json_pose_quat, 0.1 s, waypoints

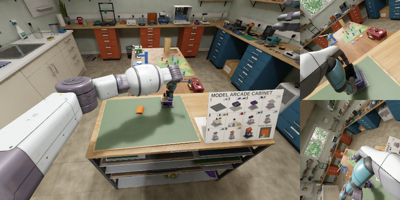R 519 -417 617, 72 69 -12, 61 -70 -38, 119, tips 21 -14 152, 30 130 154, 6 130 155. L 791 -200 113, 1 0 -100, -100 8 -1, 33, tips 24 -21 138, 25 -94 139, 9 -55 79. Camera 141 -6 670, 72 -5 -69, -7 -100 0
{"right": {"position": [0.519, -0.417, 0.617], "rotation": [0.363, -0.735, -0.139, -0.556], "gripper": 0.119, "thumb": [0.021, -0.014, 0.152], "index": [0.030, 0.130, 0.154], "middle": [0.006, 0.130, 0.155]}, "left": {"position": [0.791, -0.200, 0.113], "rotation": [0.001, -0.680, 0.734, -0.004], "gripper": 0.033, "thumb": [0.024, -0.021, 0.138], "index": [0.025, -0.094, 0.139], "middle": [0.009, -0.055, 0.079]}}

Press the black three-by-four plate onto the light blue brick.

{"right": {"rotation": [0.362, -0.735, -0.138, -0.557]}, "left": {"position": [0.791, -0.200, 0.108], "gripper": 0.018, "thumb": [0.025, -0.045, 0.131], "index": [0.028, -0.071, 0.132]}}
